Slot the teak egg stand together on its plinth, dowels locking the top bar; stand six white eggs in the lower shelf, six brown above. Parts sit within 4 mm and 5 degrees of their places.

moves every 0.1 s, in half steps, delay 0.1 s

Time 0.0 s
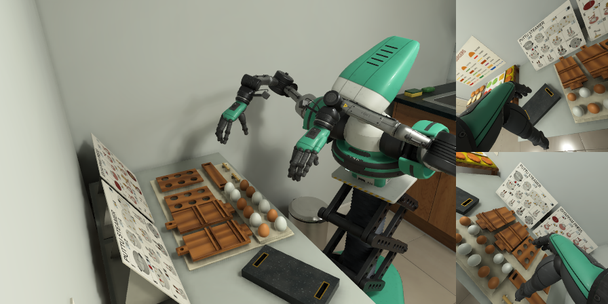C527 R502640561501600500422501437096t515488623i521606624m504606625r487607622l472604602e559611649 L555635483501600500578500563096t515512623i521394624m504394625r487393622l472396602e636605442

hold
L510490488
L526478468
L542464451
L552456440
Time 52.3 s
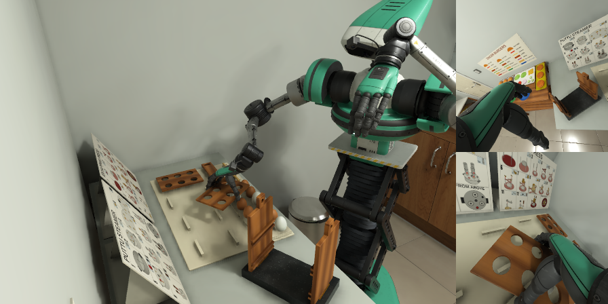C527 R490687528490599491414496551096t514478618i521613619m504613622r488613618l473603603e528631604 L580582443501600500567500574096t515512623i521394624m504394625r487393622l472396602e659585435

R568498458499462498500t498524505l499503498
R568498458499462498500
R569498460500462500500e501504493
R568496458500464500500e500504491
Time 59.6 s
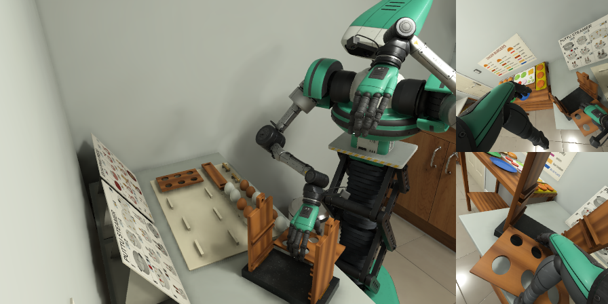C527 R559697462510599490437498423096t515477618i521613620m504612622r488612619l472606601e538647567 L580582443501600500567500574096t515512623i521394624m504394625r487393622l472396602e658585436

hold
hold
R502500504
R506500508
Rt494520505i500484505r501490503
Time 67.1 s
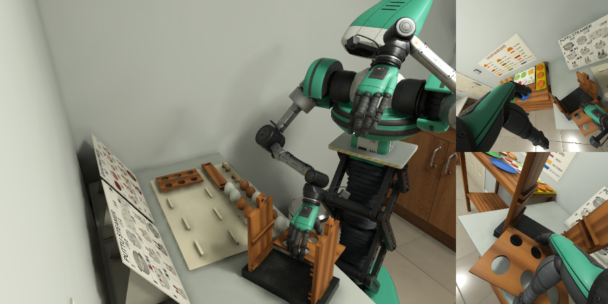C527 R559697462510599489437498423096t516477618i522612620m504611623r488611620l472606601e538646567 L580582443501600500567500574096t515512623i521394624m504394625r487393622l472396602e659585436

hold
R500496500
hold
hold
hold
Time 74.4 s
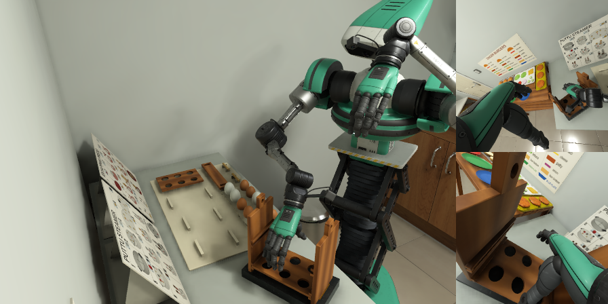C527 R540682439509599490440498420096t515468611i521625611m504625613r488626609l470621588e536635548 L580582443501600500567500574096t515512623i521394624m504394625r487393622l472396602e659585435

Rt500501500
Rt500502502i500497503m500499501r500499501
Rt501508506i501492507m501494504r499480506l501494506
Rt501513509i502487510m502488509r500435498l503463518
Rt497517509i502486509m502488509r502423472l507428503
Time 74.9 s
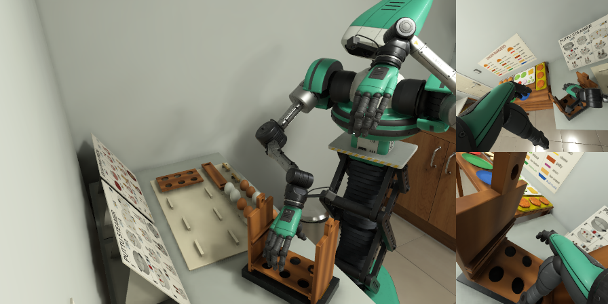C527 R540681438509599490440498420096t515471613i522622615m504624614r488620611l471620590e536635548 L580582443501600500567500574096t515512623i521394624m504394625r487393622l472396602e659585435

Rt499513507i501489506m501487508r503444455l507429468
Rt501507503i500493503r502479462l505460457
Rt502502501r501496482l501492471
Rl501500489
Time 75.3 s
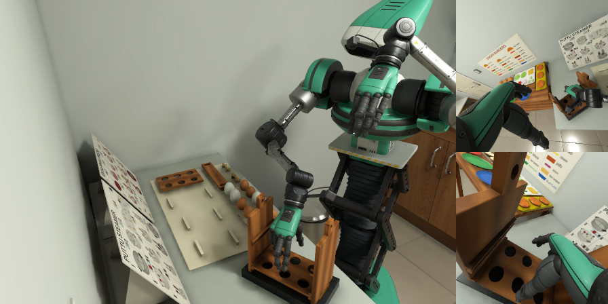C527 R540681438509599490440498420096t514488623i523607624m506608625r490541573l478539571e536635548 L580582443501600500567500574096t515512623i521394624m504394625r487393622l472396602e659585435

Rr500500498
Rl501500498
Rr500500499l500500499
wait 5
R510498533505498504500
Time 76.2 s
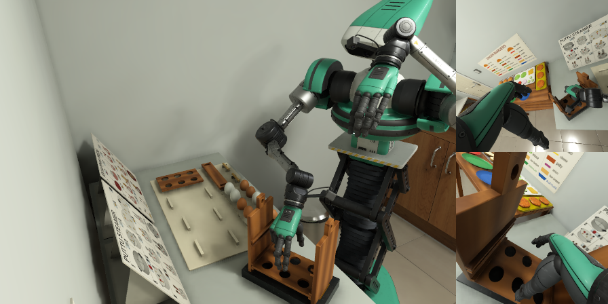C527 R540682438509599490440498420096t515488623i523606624m506607625r490540566l479539560e536635548 L580582443501600500567500574096t515512623i521394624m504394625r487393622l472396602e659585435

R520496569507496510500
R526494595509496513500e470504565
R530494606510494515500t500508501i500494501m500497500e470500569
R527494610514492518500t500513501i500489501m500491500e472496568
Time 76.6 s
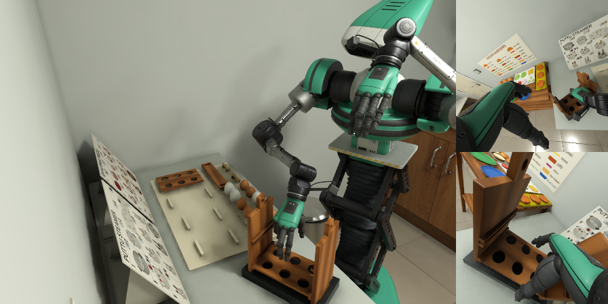C527 R543681450504600494441497419096t515488623i523606624m506607625r490540566l479539560e533636556 L580582443501600500567500574096t515512623i521394624m504394625r487393622l472396602e659585435

R521496611516492519500t500516501i500486501m500488500e476494566
R507496609517492520500t500514500i500488500m500488500e477486566
R490498607518492522500t500512500i500488500m500488500e477480568
R465498599518492522500t500506500i500491500m500488500
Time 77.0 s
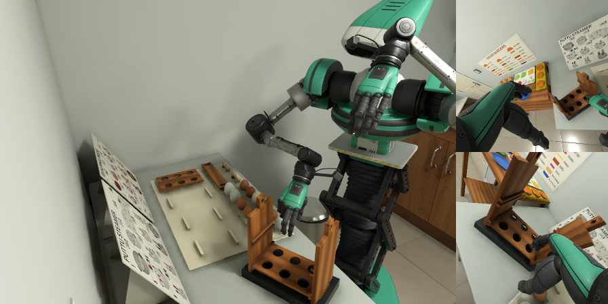C527 R546679476488599504447497415069t515507624i523589626m506592625r490540566l479539560e526634574 L580582443501600500567500574096t515512623i521394624m504394625r487393622l472396602e659585436

R442500588517492520500t500504500i500495500m500495500
R424504580516492519500m500495500
R418510572515492520500t500505500i500498500m500499500l500500499
R423522560514492518500t500501500i501499500m500498500
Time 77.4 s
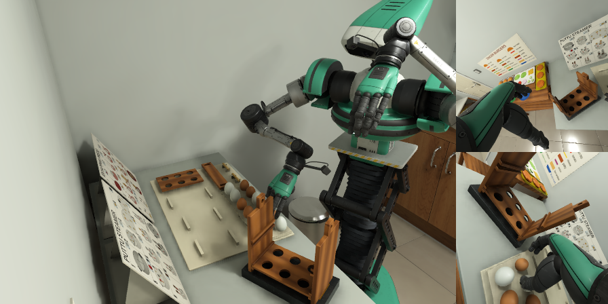C527 R535679492475596512452498412056t515512624i523582625m506584625r490540566l479539560e523629586 L580582443501600500567500574096t515512623i521394624m504394625r487393622l472396602e659585435

R433534550513494516500m500499500
R456542532508496512500e499488525
R479544515504498507500
R493530504502498504500
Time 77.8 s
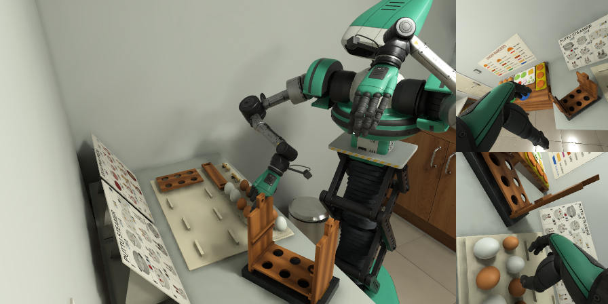C527 R521686503463591518456500410054t515513624i524581626m506582625r490540566l478539559e522624596 L580582444501600500567500574096t515512623i521394624m504394625r487393622l472396602e659585435

hold
R500500500
hold
R499502503t500503500i500497500m500497500
R496518502t500505500i500495500m500495500
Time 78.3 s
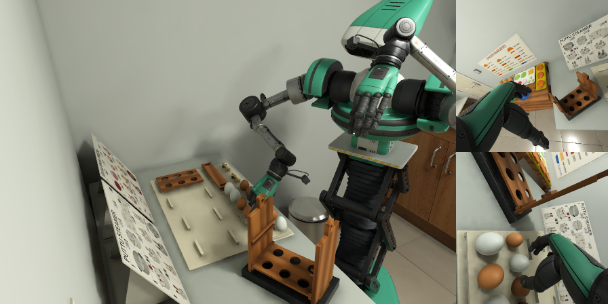C527 R520689503462591518457500410054t515513624i524581626m506582625r490540566l478539559e522625596 L580582443501600500567500574096t515512623i521394624m504394625r487393622l472396602e658585435

R495536503500502500500i500495500m500495500
R496540502t500504500i500494500m500495500
R496534502t500503500i500494500m500495500
R498520501t500503500i500494500m501495500
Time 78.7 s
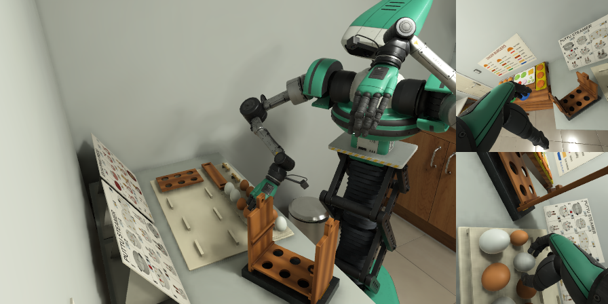C527 R519695504462591519456500410043t515518624i524575626m506576625r490540566l478539559e523627596 L580582443501600500567500574096t515512623i521394624m504394625r487393622l472396602e658585436

Rt499504500i499499500m501495500
Rm500495500
Rt500502499i499496499m500499499
Rt501508498i499492498m500496498r500500498l501501499
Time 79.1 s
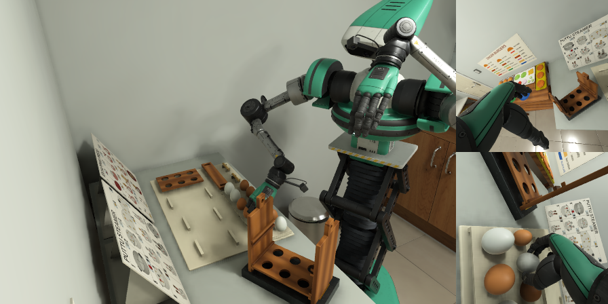C527 R518698504462591518457500410038t515521624i524574626m507572626r490540566l478539559e524628596 L580582443501600500567500574096t515512623i521394624m504394625r487393622l472396602e659585435

Rt501514497i499489498m500493497r500500497l501500497
Rt501516497i499488498m500492498r500500497l501500497
Rt501515497r500500497l501500497
Rr500500497
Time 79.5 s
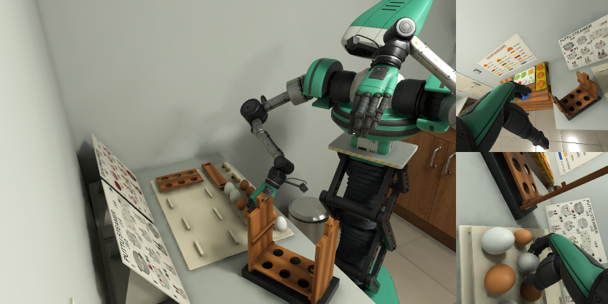C527 R518698504462591518457500410035t515522624i524573625m506571625r490540563l479539557e524628596 L580582443501600500567500574096t515512623i521394624m504394625r487393622l472396602e658585435

Rr500500497l500500498
Rr500500497l500500498
hold
R502498504r500501497l500501498
R504474503
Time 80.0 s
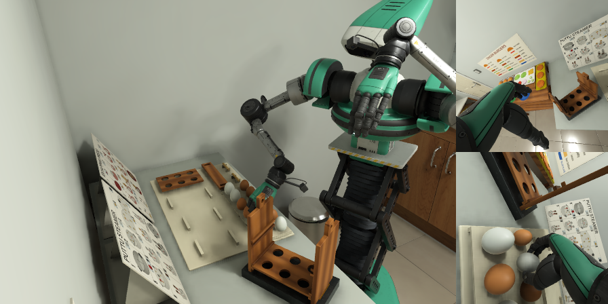C527 R518698504462591518457500410035t515522624i524573626m507571625r490540559l479539553e524628596 L580582443501600500567500574096t515512623i521394624m504394625r487393622l472396602e658585435

R508448498500498500500
R524434481500496500500t501512498i499491498m499494498r500501499l500501499
R543438465502494499500t501511498i499492498m499495498
R561450444503492501500t501513497i499491498r499501499l500501499e497514437
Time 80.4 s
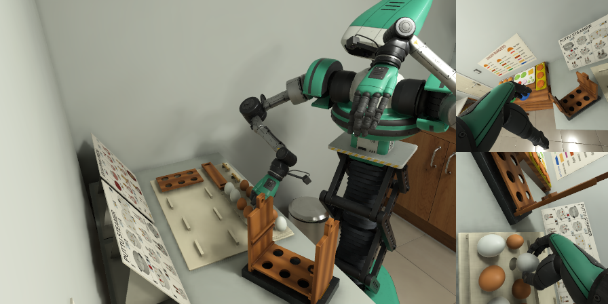C527 R522688502462591518458500409035t515521624i524572625m506570625r490541557l478541552e523626596 L580582444501600500567500574096t515512623i521394624m504394625r487393622l472396602e658585435

R569466429501492502500t501515497i499491498m500495498r499501499e503524418
R569482415502492499500t502516496i499490498m500494498e511530404
R562490410502492499500r500501499e519528401
R542492402500490500500
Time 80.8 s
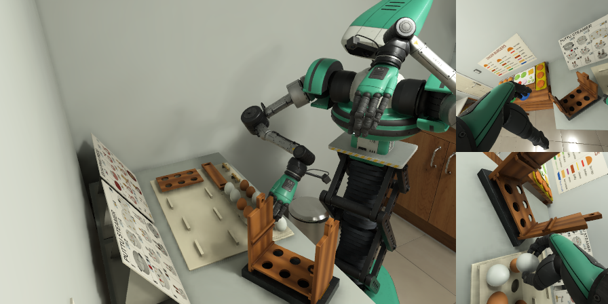C527 R536682486461590517464501407035t515521624i524572625m506570625r490542556l478542551e523630580 L580582443501600500567500574096t515512623i521394624m504394625r487393622l472396602e658585436

R520494395500490500500
R494492395500490500500
R472490397499490498500
R450488402499492498500
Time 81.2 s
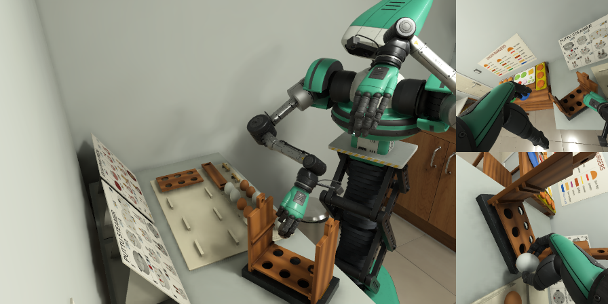C527 R537680462460590515471503404035t515521624i524572625m506570624r490543556l478542551e530632557 L580582443501600500567500574096t515512623i521394624m504394625r487393622l472396602e659585436

R438492410499492498500e511476443
R437502425498492501500e510478454
R441516442498492501500e511486465
R459530465497494499500
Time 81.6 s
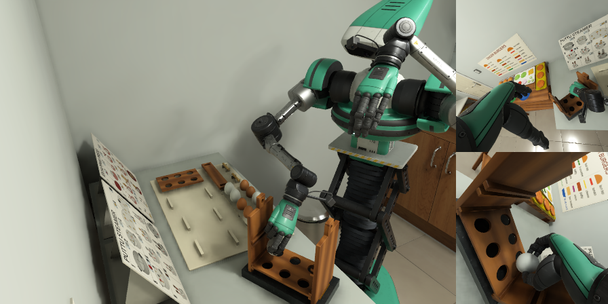C527 R526681445459590514476504403035t515521624i524572625m506570624r490543556l478542551e533628546 L580582443501600500567500574096t515512623i521394624m504394625r487393622l472396602e658585436

R478538484497496499500
R492528497
R496510502
Rt500516497m500495499
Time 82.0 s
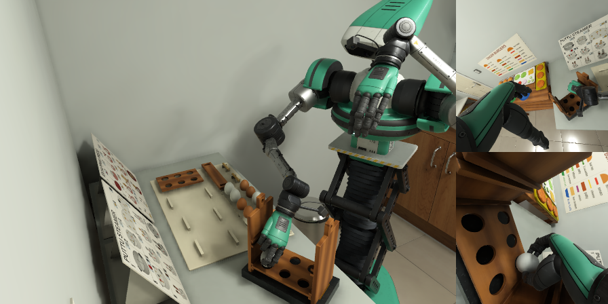C527 R523686443459591512478503403035t515521624i524572625m506570624r490543556l478542551e534629544 L580582443501600500567500574096t515512623i521394624m504394625r487393622l472396602e658585436

hold
R500500500
R499502498
R499504498
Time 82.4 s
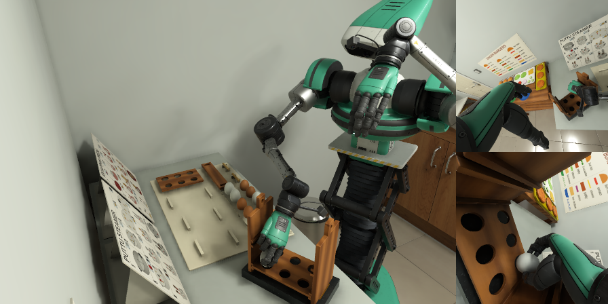C527 R523687443459591512478503403035t514521624i524572625m506570625r490543556l478542551e534629545 L580582443501600500567500574096t515512623i521394624m504394625r487393622l472396602e658585436

R498506501
R498506501498498501500
R501506502498492501500
R501504502500490500500
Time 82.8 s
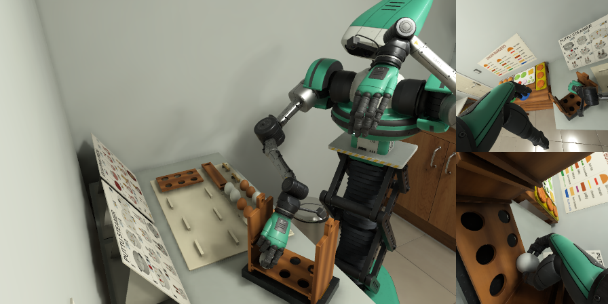C527 R522688443459590511479502402035t514521624i524572625m506570625r490543556l478542551e534630545 L580582443501600500567500574096t515512623i521394624m504394625r487393622l472396602e658585436

R500504500500504500500t503516497m500494498
R499502498500520500500
R502502499500514500500
R501502502500496500500
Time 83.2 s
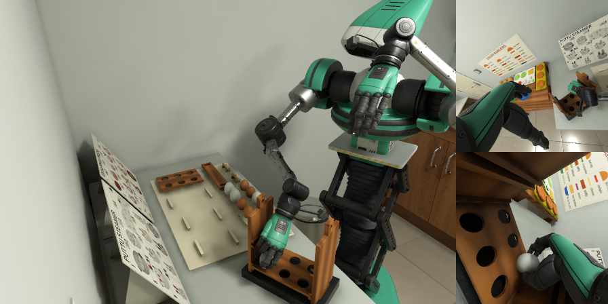C527 R522688443459590513474502404035t514521624i524572625m506570625r490543556l478542551e536630544 L580582443501600500567500574096t515512623i521394624m504394625r487393622l472396602e658585436

R501502502
Rt502512498i499493499m500495499
Rt500504500i500497500m500498500
Rt499499500i500501500m500501500
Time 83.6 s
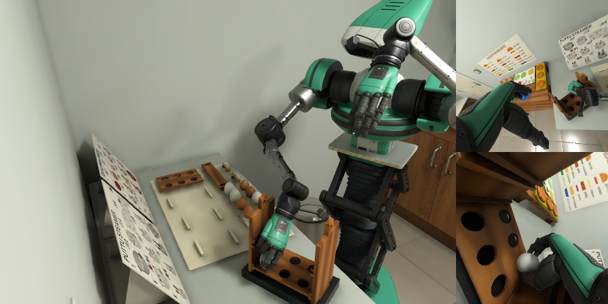C527 R523688443459591511477502403036t515521624i524573626m506570625r490543556l478542551e535630545 L580582444501600500567500574096t515512623i521394624m504394625r487393622l472396602e658585436

Rt500499500m500501500
Rt500498500i500502500m500502500
Rt500498500i500502500m500502500
Rt500495500i500505500m500507500r500499501l500499501
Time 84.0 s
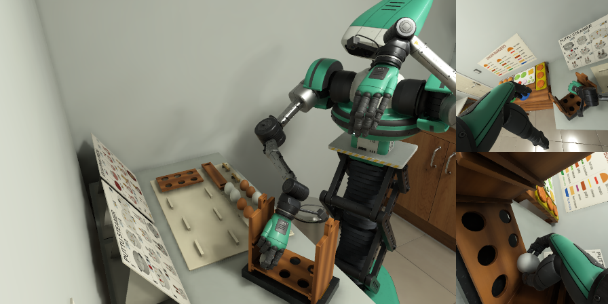C527 R523689443459591511477502403041t514518624i524575626m506573625r490543556l478542551e535630545 L580582443501600500567500574096t515512623i521394624m504394625r487393622l472396602e658585435

Rt501496500r500499502
Rr500500505l501498505
Rr500499504l501499504
Rr500499507l501498504
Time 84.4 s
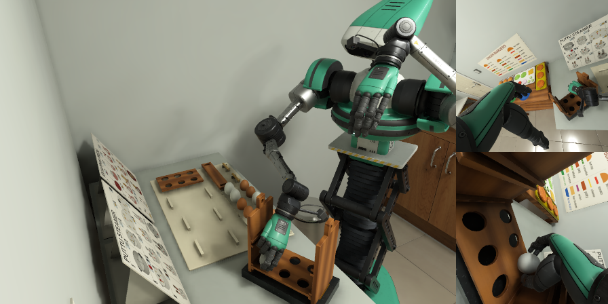C527 R523689443459591511477502403049t515515624i524579626m506579625r490542559l478540554e535630545 L580582443501600500567500574096t515512623i521394624m504394625r487393622l472396602e658585436

Rl500500504
Rr500499504
Rr500500502l500500502
Rr500500501
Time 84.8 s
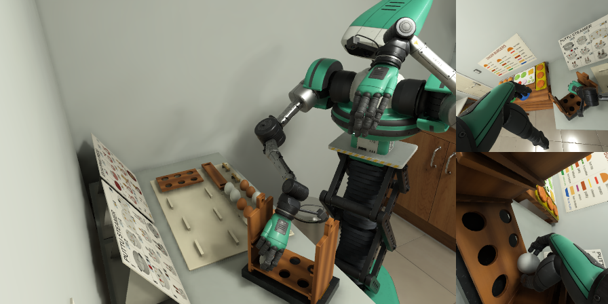C527 R523689443459590511477502403050t515515624i524579626m506579625r490540566l478539559e535630545 L580582443501600500567500574096t515512623i521394624m504394625r487393622l472396602e658585436

R500494500
R500474500500498500500
R504450503
R518442513
R535448529501500502500t500498500i500502500m500502500
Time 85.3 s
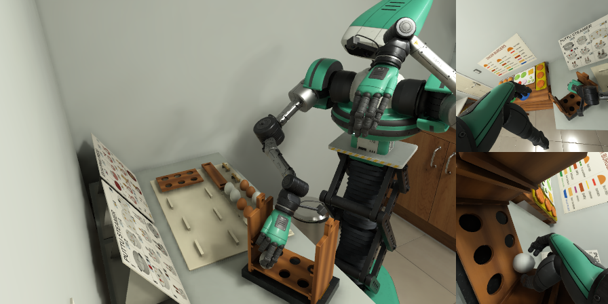C527 R523682443459591511478502402050t515515624i524579626m506579625r490540566l478539559e533628546 L580582443501600500567500574096t515512623i521394624m504394625r487393622l472396602e658585436

R550464553501498502500e476496537
R558480574501498502500e475502551
R556496591501498502500e477508564
R547504600e478510572
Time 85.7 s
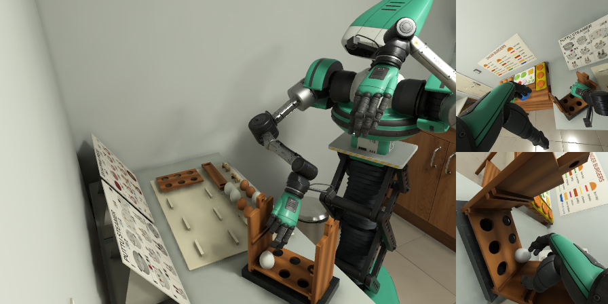C527 R533675455457590510480501402053t515513624i524581626m506581625r490540566l478539559e528629556 L580582443501600500567500574096t515512623i521394624m504394625r487393622l472396602e659585436

R535508603501498502500
R527514605
R519518607
R509522605501500502500
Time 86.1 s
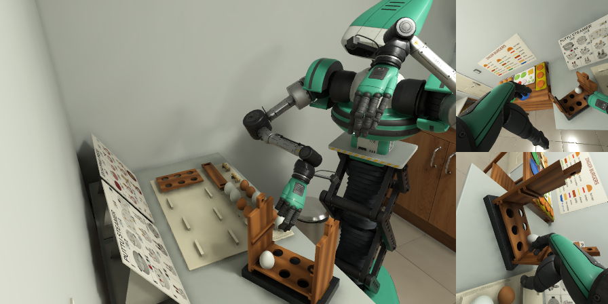C527 R540677474456590509481500402053t515513624i524581626m506581625r490540566l478539559e524630569 L580582443501600500567500574096t515512623i521394624m504394625r487393622l472396602e659585436

R503532597501498502500
R501544580
R500548552e502496544
R499546525e503502519
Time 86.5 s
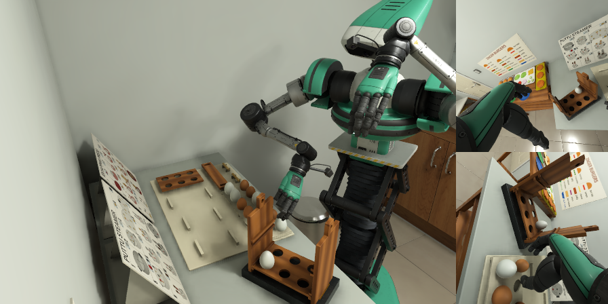C527 R541683494456589508482500402053t515513624i524581626m506581625r490540566l478539559e523629588 L580582444501600500567500574096t515512623i521394624m504394625r487393622l472396602e659585435

R499530507501500502500
hold
hold
hold
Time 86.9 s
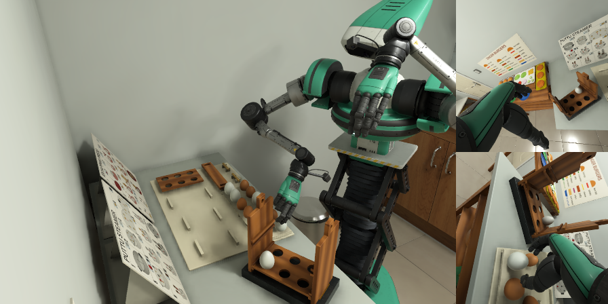C527 R541689497455589508482500402053t515513624i524581626m506581625r490540566l478539559e524630590 L580582443501600500567500574096t515512623i521394624m504394625r487393622l472396602e658585435

R500518500t500503500i500497500m500497500
R499536498499500498500t500506500i500495500m500495500
R501542497i500495500m500495500
R502534499t500504500i500494500m500495500
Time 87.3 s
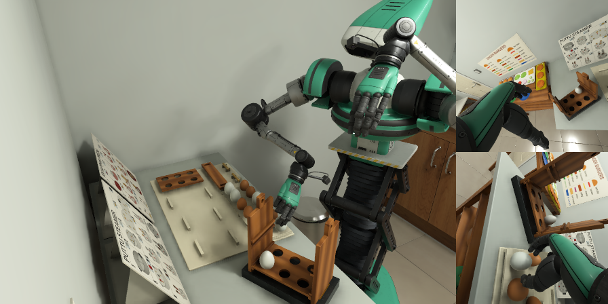C527 R540694497456589508482500402046t515517624i524577626m506577625r490540566l478539559e525632590 L580582443501600500567500574096t515512623i521394624m504394625r487393622l472396602e658585436

R500520500t500504500i500494500m500495500
Rt500504500i500499500m500495500
R501502502t500504500m500501500
Rt500501500i499497500m500499500
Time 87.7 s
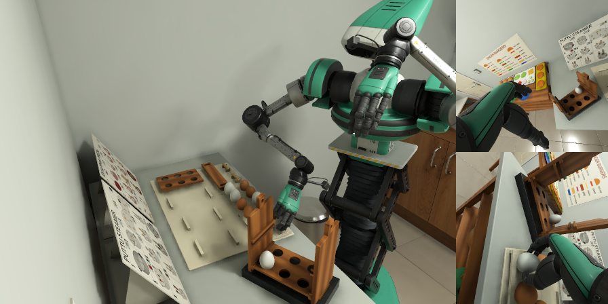C527 R541698497456589508482500402038t515520625i524574626m506573625r490540566l478539559e525633590 L580582443501600500567500574096t515512623i521394624m504394625r487393622l472396602e658585435

Rt501506499i499493499m500496499r500500499
Rt501512497i499489498m500491498r500500497l501501498
Rt502516496i499488497m500490497
Rm500491497r500500497l501501497
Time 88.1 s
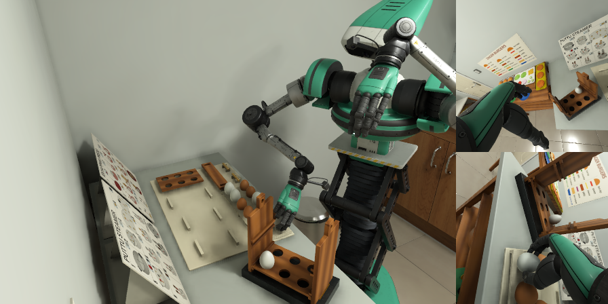C527 R541698497456589508482500402035t515522624i524573625m506572625r490540563l479540557e525633590 L580582443501600500567500574096t515512623i521394624m504394625r487393622l472396602e658585435

Rr500500497
Rm500492498r500500497l500500498
Rr500500497l500500498
Rl500500498
R501496502r500501497l500501498
R500472500
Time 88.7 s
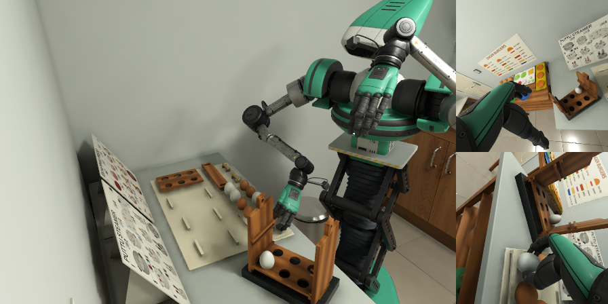C527 R541698497456589508482500402035t515522624i524573625m506572625r490540559l479540554e525633590 L580582443501600500567500574096t515512623i521394624m504394625r487393622l472396602e658585435

R501446493r500501498l500501498
R501436466501496502500
R502442438503494501500e491490444
R499452411504492500500i499491499m500493498r499501499l500501499e495496420
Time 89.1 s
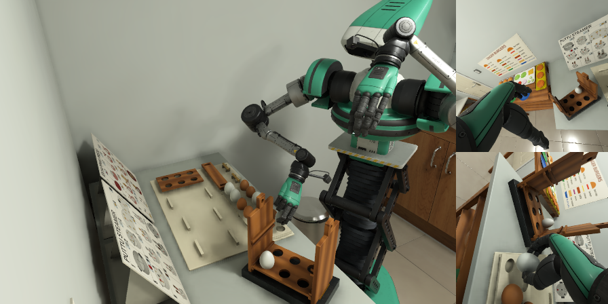C527 R541688492455589508484500401035t515522624i524573625m506571625r490541557l478541552e524631588 L580582444501600500567500574096t515512623i521394624m504394625r487393622l472396602e658585436

R497462394503492501500e503500409
R492474387503490501500e510500405
R484480389503490501500e513494412
R472492402500490500500e514492427
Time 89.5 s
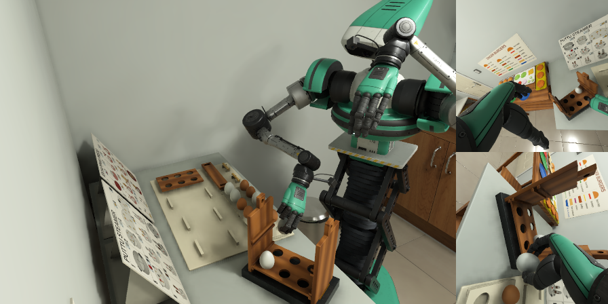C527 R539681470454589508490504401035t515522624i524573626m506571625r490542556l478542551e525630569 L580582443501600500567500574096t515512623i521394624m504394625r487393622l472396602e658585436

R463504423500492500500
R467522454500494500500
R480536479
R491530496498498501500
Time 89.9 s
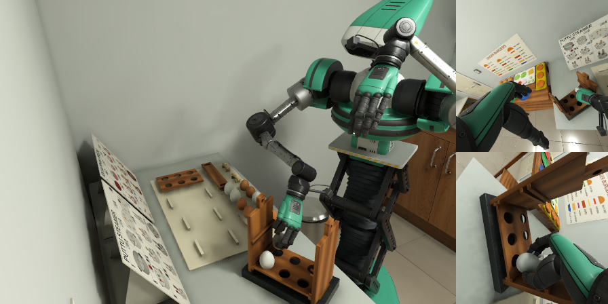C527 R533684456454588507495505400035t515522624i524573626m506571625r490542556l478542551e528629557 L580582443501600500567500574096t515512623i521394624m504394625r487393622l472396602e659585436

hold
hold
hold
R500502500
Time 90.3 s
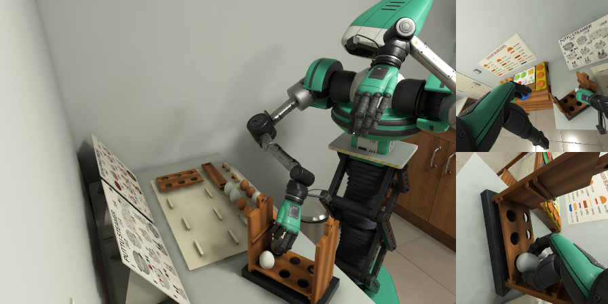C527 R533686456454588506495504400035t515522624i524573626m506571625r490542556l478542551e528630557 L580582443501600500567500574096t515512623i521394624m504394625r487393622l472396602e659585436

R499506498
R499508498t500516497i498490498r500501500
R500508500500498500500
R500506500500492500500
